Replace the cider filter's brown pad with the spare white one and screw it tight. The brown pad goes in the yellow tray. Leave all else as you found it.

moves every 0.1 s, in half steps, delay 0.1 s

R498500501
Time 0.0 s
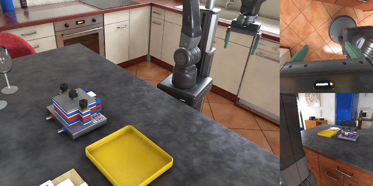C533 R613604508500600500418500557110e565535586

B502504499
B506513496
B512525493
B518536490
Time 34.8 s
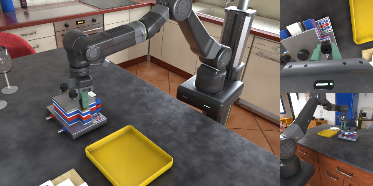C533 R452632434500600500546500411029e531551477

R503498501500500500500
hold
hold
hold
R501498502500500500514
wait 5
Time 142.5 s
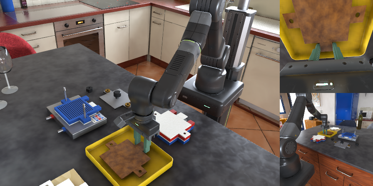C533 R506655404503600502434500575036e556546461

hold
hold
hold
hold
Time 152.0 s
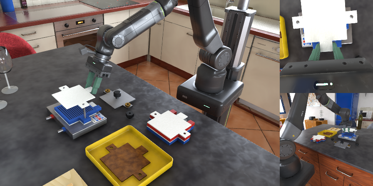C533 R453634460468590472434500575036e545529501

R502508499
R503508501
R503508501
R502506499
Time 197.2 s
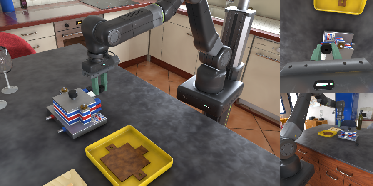C533 R465622440501600500445500416029e543536485

R457500480500402500500
R458500482500404500500
R462500484498408501500
R470510487498426501500
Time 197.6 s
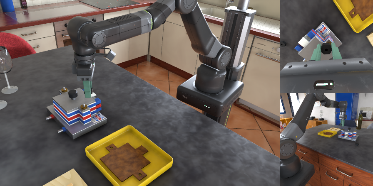C533 R456622436501600501515501401029e536544480

R480522493500450500500
R492530498500474500500
R500530500
R503520501
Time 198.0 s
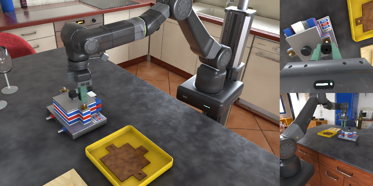C533 R451627434501600500546500411029e531550478

hold
hold
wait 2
R502504499
R502508499
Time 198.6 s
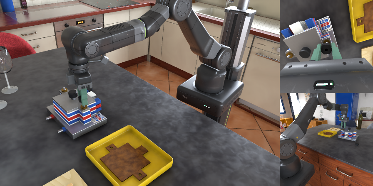C533 R451629434500600500545500411029e531550478

R502510499
R503510501501508502500
R504506503501546502500
R504506503500588500500
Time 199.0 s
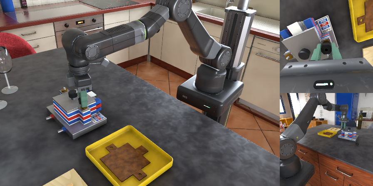C533 R451631434500600501539501408029e531551477

R503506501499608498500
R503506501500612500500
R503506501500614500500
R503506501500614500500
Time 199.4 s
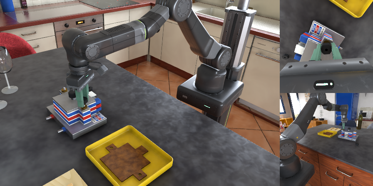C533 R452631434500600500462500407029e531551477

R502506504500612500500
R504506503500612500500
R502502504500612500500
R503498505500614500500
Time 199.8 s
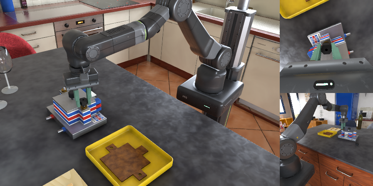C533 R452632434500600500406500466029e531551477

R503498505500614500500
R505498504500612500500
R505498504500612500500
R505498504500612500500
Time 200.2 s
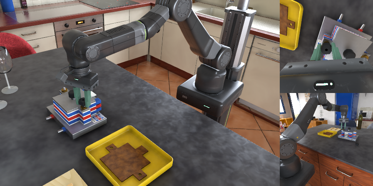C533 R452632434500600500412500547029e531551477

R505498504500612500500
R506498503500612500500
R506498503500614500500
R505498502500614500500
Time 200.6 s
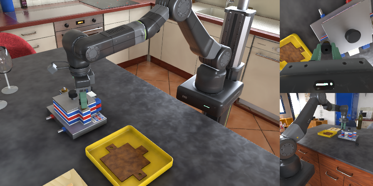C533 R451632434500600500476500597029e531551477

R505498502500612500500
R505498502498612501500
R505498502500612500500
R504496500500612500500
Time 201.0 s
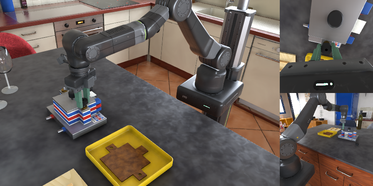C533 R451632434500600500556500583029e531551477

R504496500498612501500
R504496500498612501500
R503494501500612500500
R502494499500612500500
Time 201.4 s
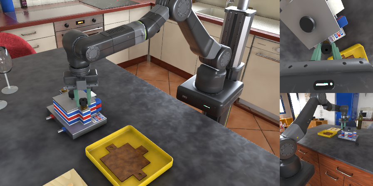C533 R452632434500600500599500513029e531551477

R502492499500612500500
R502492499500604500500
R502490499501566502500
hold
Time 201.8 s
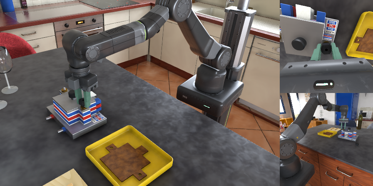C533 R452632434500600500580500440029e531551477

hold
hold
R503498501500500500500
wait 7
R503498501500500500514
hold
hold
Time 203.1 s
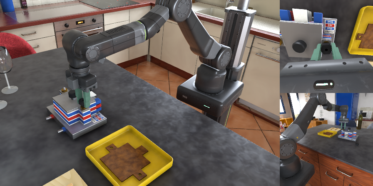C533 R452632434500600500578500437029e531551477

hold
R503498501500488500500
R501494502500446500500
R501492502500406500500
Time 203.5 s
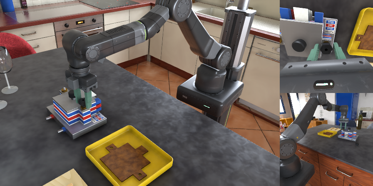C533 R452632434500600500583500444043e531551477

R502494504498388501500
R503498501498384501500
R503498501500382500500
R503500501501382502500
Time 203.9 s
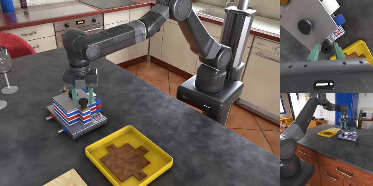C533 R452631434500600500597500523043e531550478

R503500501500384500500
R503498501500384500500
R501498502500384500500
R503498501500384500500
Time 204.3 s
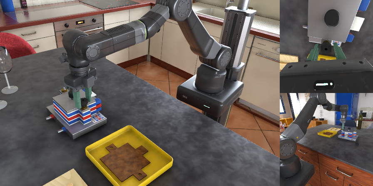C533 R452632434500600500544500590043e531550478

R503498501500384500500
R503500501500384500500
R503500501500384500500
R503498501500384500500
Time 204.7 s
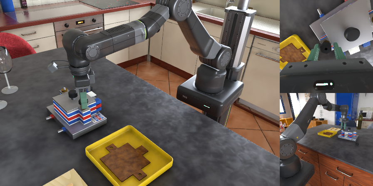C533 R452632434500600500460500592043e531550478

R503498501500384500500
R503498501500384500500
R503498501501384502500
R503498501499384503500
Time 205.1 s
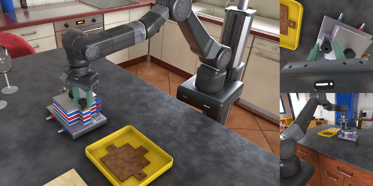C533 R452632434501600500404501528043e531551477

R503498501500384500500
R501498502500384500500
R501500502500382500500
R503500501500382500500
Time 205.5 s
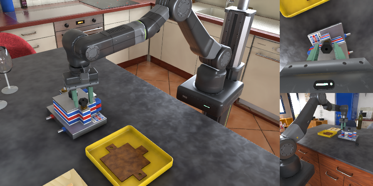C533 R452632434500600500417500445043e531551477

R503498501500384500500
R503498501500396500460
R503498501500436500460
R503498501500478500460
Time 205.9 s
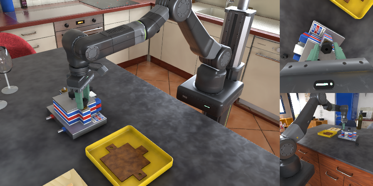C533 R452632434501600500481501402043e531551477

hold
R501498502498500501463
hold
R502498504500512500500
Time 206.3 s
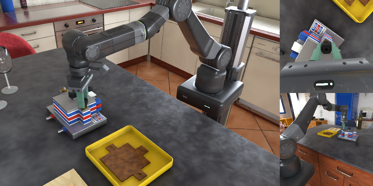C533 R452632434500600500485500401029e531551477

R502498504500554500500
R504498503500596500500
R504498503500614500500
R504498503500618500500
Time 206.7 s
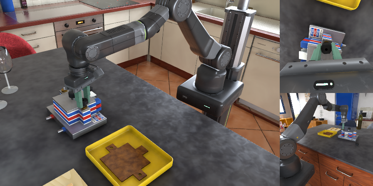C533 R452632434501600500441500419029e531551477

R502498504500618500500
R502498504500618500500
R502498504500618500500
R502498504500618500500
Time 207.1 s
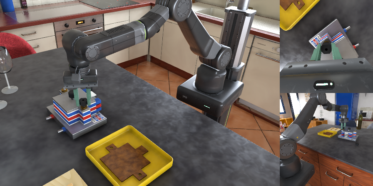C533 R452632434500600500400500493029e531551477

R504498503500618500500
R504498503500618500500
R504498503500616500500
R504498503500616500500
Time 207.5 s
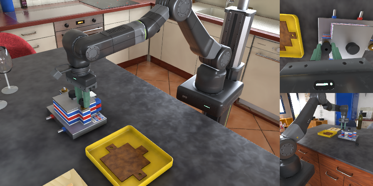C533 R452632434500600500431500572029e531550478

R504498503500618500500
R504498503500618500500
R504498503500618500500
R504498503500618500500
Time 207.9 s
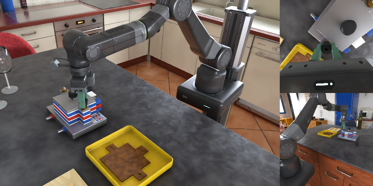C533 R452632434500600500510500599029e531550478

R504498503500618500500
R504498503500618500500
R504498503500618500500
R504498503500618500500
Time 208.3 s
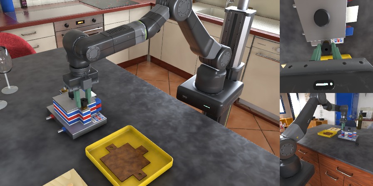C533 R452632434499600500583500556029e531550477

R504498503500618500500
R504498503500618500500
R504498503500618500500
R504498503500606500500
